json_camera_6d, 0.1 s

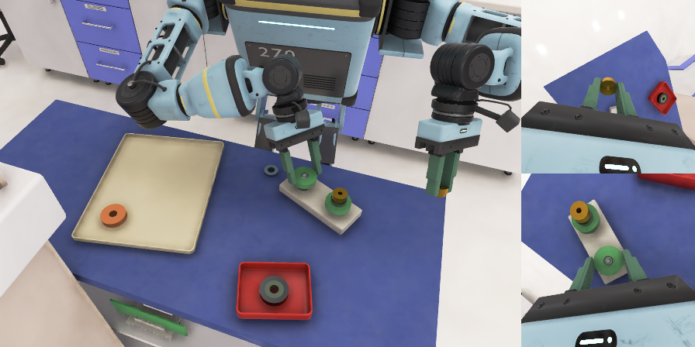R 91 -1 856, 24 91 34, -89 34 -31, 51. L 316 23 726, -2 94 34, -84 16 -51, 27. Base. Camera 697, -1 -67 -74
{"right": {"position": [0.091, -0.001, 0.856], "rotation": [0.396, 0.230, -0.889, -0.887, 0.345, -0.306], "gripper": 0.051}, "left": {"position": [0.316, 0.023, 0.726], "rotation": [0.535, 0.296, -0.791, -0.845, 0.164, -0.510], "gripper": 0.027}, "base": [0.000, 0.000, 0.000]}

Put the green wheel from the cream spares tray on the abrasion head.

{"right": {"position": [0.091, 0.002, 0.860], "rotation": [0.396, 0.229, -0.889, -0.887, 0.345, -0.306], "gripper": 0.045}, "left": {"position": [0.317, 0.023, 0.726], "rotation": [0.535, 0.296, -0.791, -0.844, 0.163, -0.510], "gripper": 0.021}, "base": [0.000, 0.000, 0.000]}
